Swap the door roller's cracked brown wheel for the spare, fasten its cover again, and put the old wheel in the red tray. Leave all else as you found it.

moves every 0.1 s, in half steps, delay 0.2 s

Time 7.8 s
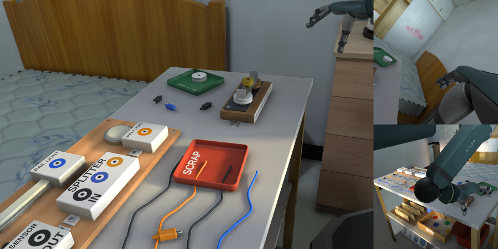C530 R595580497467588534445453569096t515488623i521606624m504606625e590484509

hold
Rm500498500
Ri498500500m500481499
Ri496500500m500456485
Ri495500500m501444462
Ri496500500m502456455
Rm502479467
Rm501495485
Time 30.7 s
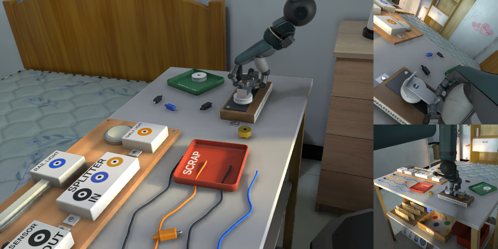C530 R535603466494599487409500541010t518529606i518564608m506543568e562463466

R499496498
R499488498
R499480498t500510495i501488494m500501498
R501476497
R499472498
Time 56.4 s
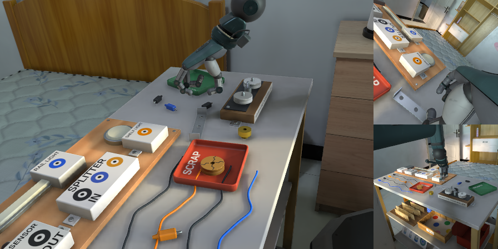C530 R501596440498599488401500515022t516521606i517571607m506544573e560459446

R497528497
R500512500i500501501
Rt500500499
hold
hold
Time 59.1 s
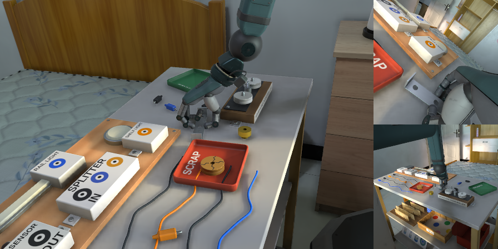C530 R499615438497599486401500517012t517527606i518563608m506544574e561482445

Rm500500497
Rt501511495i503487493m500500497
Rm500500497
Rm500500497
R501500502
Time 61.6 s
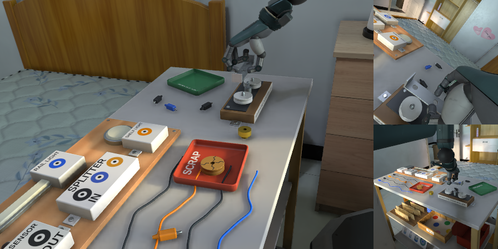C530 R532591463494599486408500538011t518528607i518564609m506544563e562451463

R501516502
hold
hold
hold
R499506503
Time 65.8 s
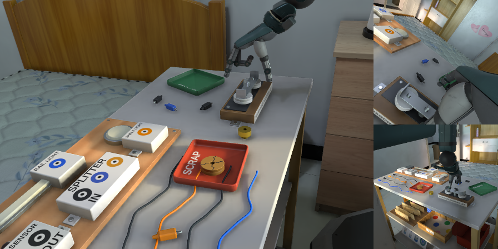C530 R534593466494599487408500540071t517489623i515605624m506543574e562453466

R498490496502496499500t499517501i500489501
R497478488504492498500t499516501i500488501
R495474472508482499500i500486500
R492480456513472499500t500509499i500487500
R489486444514466498500t500513500i500486500
R490492439513466499500t500505500i500497500
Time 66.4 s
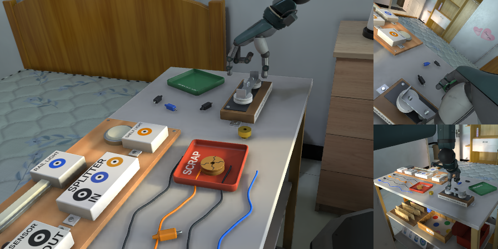C530 R534589464496599490406499534049t515504624i515593625m506543574e563450463

R489494437513466501500t500510500i500493500m500500499
R489496437513466501500t500503500i500495500m500500501
R489498437513466501500i500495500
R489500437513466501500i500498500m500500501
R491502437513466501500t501509499i501491499m500500498
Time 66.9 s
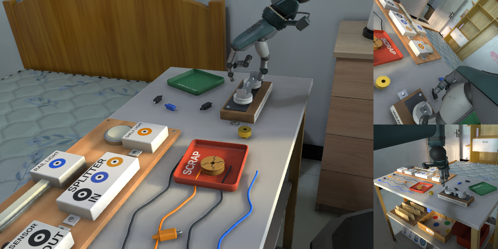C530 R531587450497600502400497505031t515516624i515579625m506543574e561447452

R491506437513466501500t501500500i500499500m500500499
R491510437514466503500t500500501
R491514437514466503500t500497501m500500501
R491524441515466505500
R493536447515468505500
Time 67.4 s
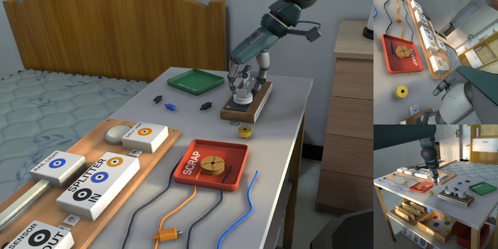C530 R528588435494599513403498474026t516518624i515575625m506543573e561448439

R495542461512474504500
R499540477510480502500
R501526491507488501500
R503510497
hold
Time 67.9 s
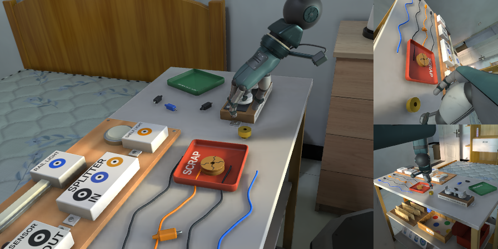C530 R526596425487597522412500452028t515517625i515576625m506543574e561457431

hold
R498514501
R498528501
R500542500
R499546498
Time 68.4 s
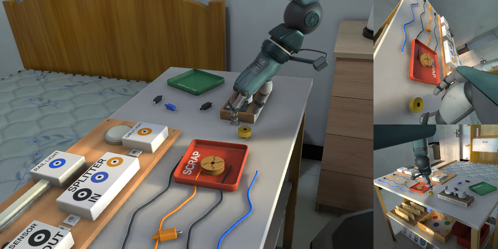C530 R526599424486596524414500449028t515517625i515576625m506543574e561459430

R500540500
R500528500
R500514500
hold
hold
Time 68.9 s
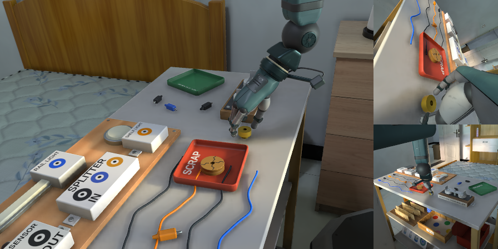C530 R526609424486596524414500449028t515517625i515576625m506543574e561469430

Rt500507499i500496500
hold
Ri500496500
Rt500504500i500496500
Ri500496500
Rt500503500i500496500
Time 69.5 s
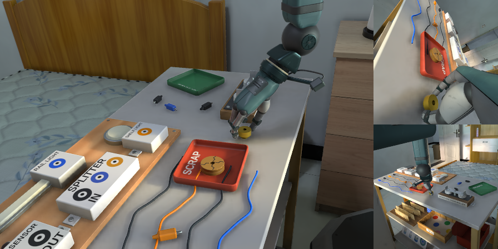C530 R526609424486596524414500449020t516523624i515573625m506543574e561469430

Rt500504500i500496500
Rt499500500i500499500
Rt500504499i501496499m500500499
Rt500508498i501492498m500500497
Rt501510498i501490498
Rm500500497
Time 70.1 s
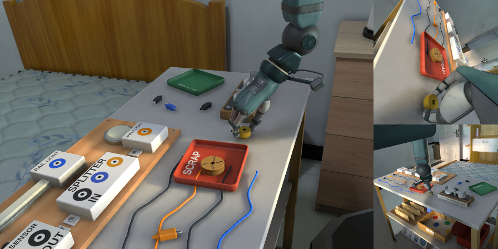C530 R526609424486596524414500449016t515525624i516569625m506543574e561469430

Rt501510498m500500497
Ri501491498m500500497
Rm500500497
R500498500
R501484502m500500497
R501466502
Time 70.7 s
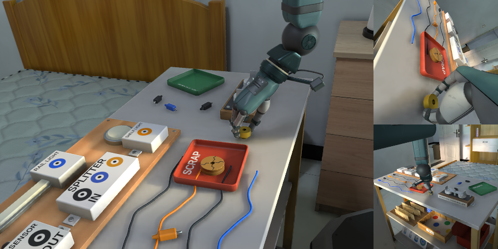C530 R526609424486596524414500449015t515526624i516568625m507543568e561469430

R501442508500502500500
R503426518500504500500m500500497
R506420541500510500500
R512428564500516500500
R517448588500522500500m500501499
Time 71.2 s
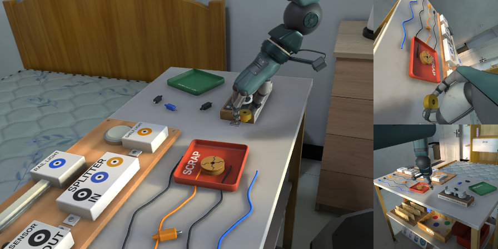C530 R526597426486596524413500450015t515526624i516568625m507544564e561459431

R520472604500524500500
R518490612502526499500
R518500612502526499500
R520506604500526500500
R517510593500524500500
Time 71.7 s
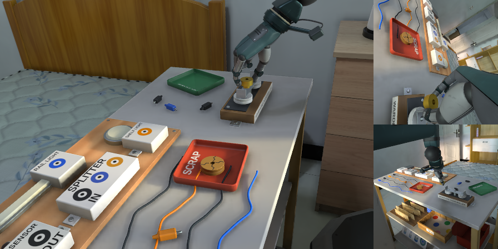C530 R531587450491596526405500469015t515526624i516568625m507544563e561448447

R512516564500516500500
R507520536502508499500
R502516516
R500506506
hold
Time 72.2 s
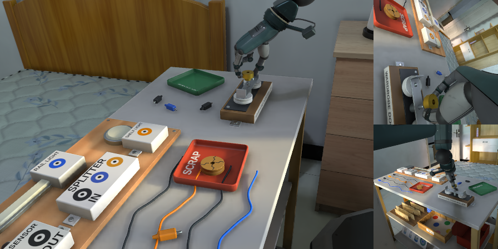C530 R535591466495596527401500483015t515526624i516568625m507544563e562451461

hold
R503506501
R503512503500502500500
R503516503
R501514502
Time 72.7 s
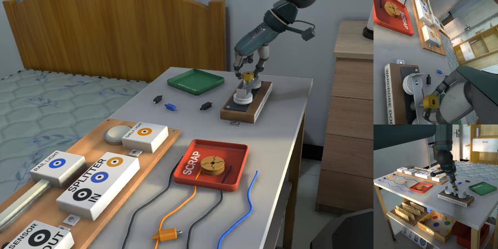C530 R535592466496596527401500483015t515526624i516568625m507544563e562452461

R500510500
hold
hold
R501500502492510501500
R499500503485522500500
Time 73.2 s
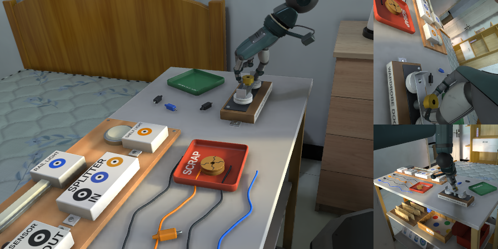C530 R535595467496596527401500484015t515527624i515568625m507544563e561455462

R499500503480526500500
R500500504480528500500t503510498m500501500
R500500504480528500500
R500500504481528501500
R500500504481526501500
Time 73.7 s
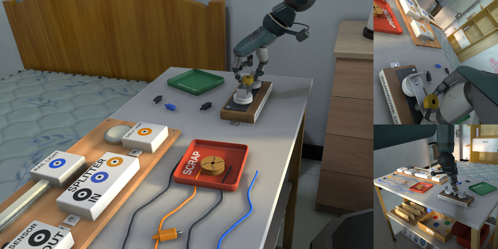C530 R535595467499599514400499503015t515527624i515568625m507545563e562454463

R502500504483526501500t502507498i501493498
R501500502489516500500t500502500i500498500
R500502500496506500500t500499500i500501500
Rt500497500i500503500
Rt500495500i500505500
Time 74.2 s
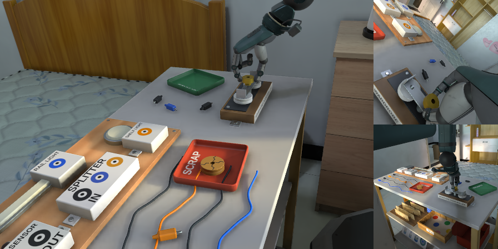C530 R535595467500600500402500521016t516527624i516569625m507545563e562454465

R501500502t500490500i500509500m500499505
Rt500492500i500506500m500498507
Ri500503500m500498507
Rm500500506
Rm500500505
